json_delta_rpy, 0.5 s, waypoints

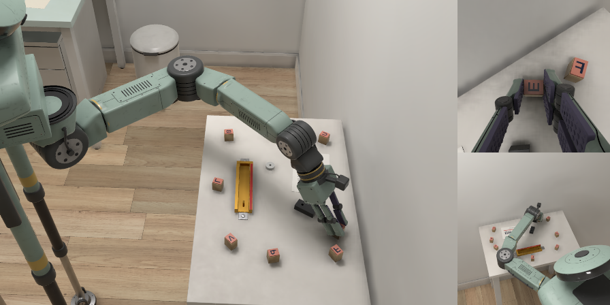R 812 -338 39, 32 -48 -82, -84 -55 0, 25. Base. Camera 313 -937 1052, 24 65 -72, 94 -34 0

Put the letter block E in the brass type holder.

{"arm": {"position": {"x": -6.7, "y": 11.1, "z": 43.0}, "grip": 0.18}, "base": {"forward": -0.1, "left": -0.4, "turn_left": 0.0}}
